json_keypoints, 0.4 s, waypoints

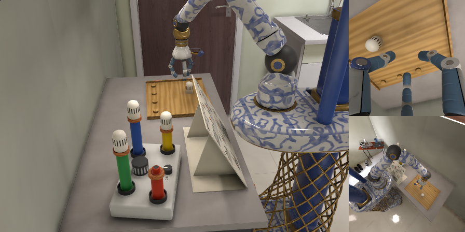R 386 -347 948, 0 1 -100, 79 61 0, 49, tips 0 -32 147, 28 16 147, -28 17 146. Base. Camera 494 1039 1552, -4 -86 -51, -100 6 -3
{"arm": {"points": [386.6, -348.5, 1067.9, 358.8, -368.5, 947.7, 413.8, -326.2, 948.0], "thumb": [0.0, -32.5, 146.6], "index": [28.4, 16.0, 147.0], "middle": [-28.5, 16.7, 146.5]}, "base": [0.0, 0.0, 0.000]}

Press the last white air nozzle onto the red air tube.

{"arm": {"points": [345.0, -442.8, 1015.4, 317.5, -463.4, 895.4, 372.2, -421.4, 895.5], "thumb": [0.0, -32.7, 146.6], "index": [28.3, 16.0, 147.0], "middle": [-27.8, 17.0, 146.1]}, "base": [0.1, -0.1, 0.000]}
